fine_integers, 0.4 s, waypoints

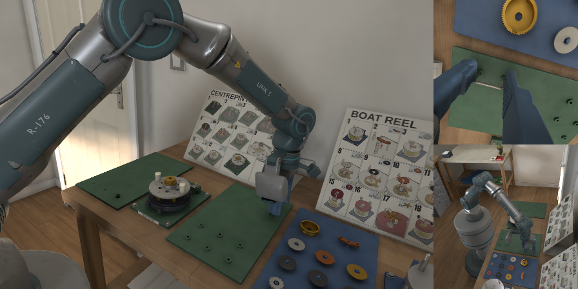R 89 -616 36, 0 1 -100, -58 81 1, 47. Base. Camera -368 -244 431, 86 -35 -37, -35 -93 7
8917,-61551,3641,9593,-29909,-126,4661,0,0,0

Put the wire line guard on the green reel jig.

12594,-51576,9676,2288,-31349,-44,4312,2,6,1
